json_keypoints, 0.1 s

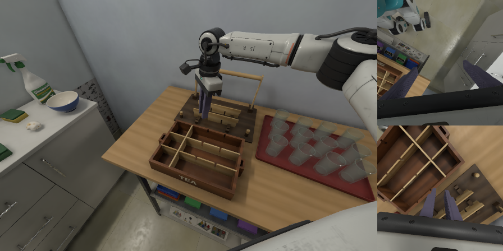R 564 -215 129, -1 3 -100, 100 -1 -1, 23. L 337 330 322, 0 0 -100, 0 100 0, 128. Base. Head -17 46. Camera 147 -24 522, 67 -21 -72, -30 -96 0
{"right": {"points": [565.6, -219.1, 249.4, 542.6, -214.8, 129.7, 585.5, -215.2, 129.2]}, "left": {"points": [337.1, 330.4, 442.0, 337.1, 404.3, 322.0, 337.3, 256.3, 322.1]}, "base": [0.0, 0.0, 0.000], "head": [-0.300, 0.798]}

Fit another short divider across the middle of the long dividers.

{"right": {"points": [577.8, -238.1, 246.8, 555.4, -231.3, 127.1, 597.7, -238.3, 126.5]}, "left": {"points": [337.2, 330.4, 442.1, 337.2, 404.3, 322.0, 337.4, 256.3, 322.1]}, "base": [-0.3, 0.0, 0.000], "head": [-0.297, 0.798]}
